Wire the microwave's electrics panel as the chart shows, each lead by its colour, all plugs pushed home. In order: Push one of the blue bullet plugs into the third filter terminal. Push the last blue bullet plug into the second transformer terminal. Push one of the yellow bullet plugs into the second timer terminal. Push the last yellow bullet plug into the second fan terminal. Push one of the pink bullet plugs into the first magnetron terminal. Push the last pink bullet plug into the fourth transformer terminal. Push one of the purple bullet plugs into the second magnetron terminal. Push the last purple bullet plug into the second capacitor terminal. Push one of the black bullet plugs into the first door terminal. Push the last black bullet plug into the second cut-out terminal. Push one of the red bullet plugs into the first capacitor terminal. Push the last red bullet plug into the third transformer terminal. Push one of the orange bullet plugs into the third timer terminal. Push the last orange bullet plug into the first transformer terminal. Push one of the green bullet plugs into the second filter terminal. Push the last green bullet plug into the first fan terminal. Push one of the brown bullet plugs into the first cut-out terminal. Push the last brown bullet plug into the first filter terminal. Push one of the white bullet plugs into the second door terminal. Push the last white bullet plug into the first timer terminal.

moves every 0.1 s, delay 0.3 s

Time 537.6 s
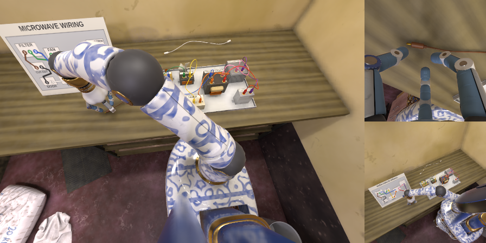C566 R415640332504600502593496537036t500461647i516510646m484510647e479549294 E493566

R498505504500488500500
R499510502500492500500
R500514500
R500510500500499500500
hold
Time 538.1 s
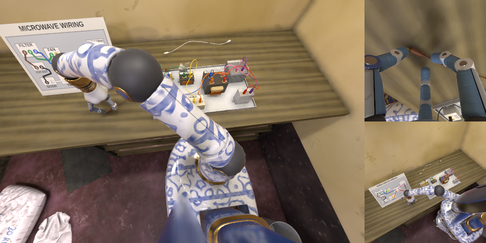C566 R414643335503600503578496563036t500461647i516510646m484510647e478552297 E493566

R501502501
Rt500501500
hold
Ri493496501m507495500
Rt500501500m507496501
